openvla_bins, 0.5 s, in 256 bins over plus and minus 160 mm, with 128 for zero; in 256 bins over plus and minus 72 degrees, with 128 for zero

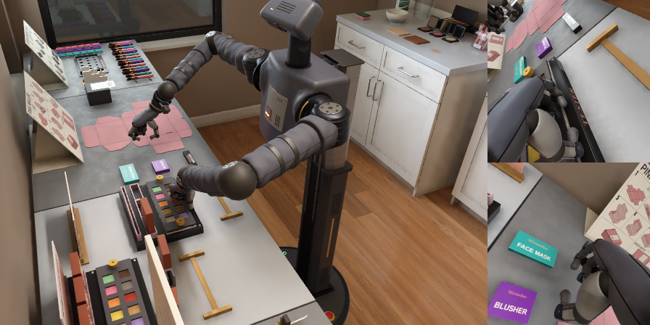R -385 -86 1731, -1 83 56, -97 13 -21, 21, tips 17 22 106, 17 72 107, 6 43 74, -10 41 66, -21 39 60. L -195 146 1536, -1 83 56, 39 52 -76, 22, tips 17 -21 107, 17 -72 108, 6 -43 74, -10 -40 66, -21 -39 60. Base. Camera 1019, 1 -83 -56

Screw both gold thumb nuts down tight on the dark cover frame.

128 128 128 128 128 128 56 128 128 128 128 128 128 128 128 128 128 128 128 128 128 128 131 122 125 128 128 128 56 128 127 127 128 128 128 128 128 128 128 128 128 128 128 128 128 128 128
